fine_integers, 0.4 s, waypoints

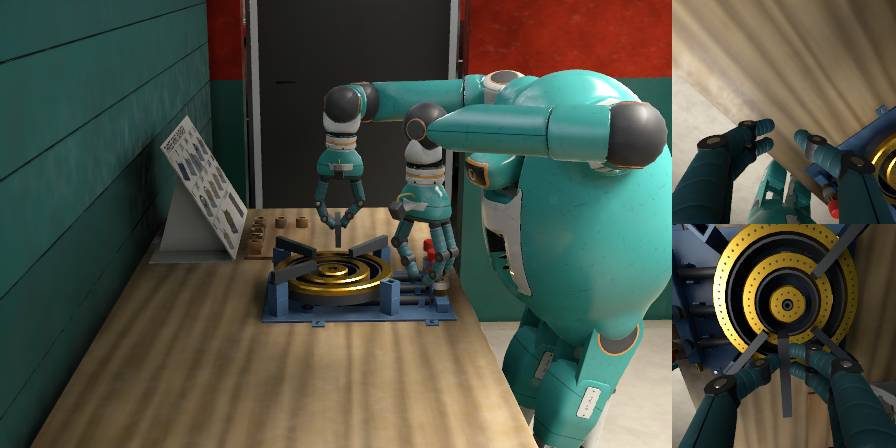R 450 -64 143, 3 0 -100, 98 -20 4, 5, tips 0 -11 145, 12 12 146, -12 12 146. L 399 331 165, 0 0 -100, 56 -83 0, 21, tips 0 20 145, 12 -18 146, -12 -19 146. Base. Camera 815 1586 628, -20 -94 -28, -98 21 0
44983,-6406,14346,24169,19661,371,548,0,-1105,14479,1151,1154,14608,-1152,1151,14636,39950,33100,16528,30029,9124,-44,2120,0,1969,14479,1151,-1836,14626,-1152,-1886,14642,0,0,0

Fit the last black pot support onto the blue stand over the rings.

41713,3347,14969,19067,24785,280,0,0,1695,12779,1152,-1146,13408,-1151,-1229,13445,39933,33104,16484,30025,9123,-54,2138,0,1980,14477,1151,-1762,14624,-1151,-1869,14635,-1,-15,-2
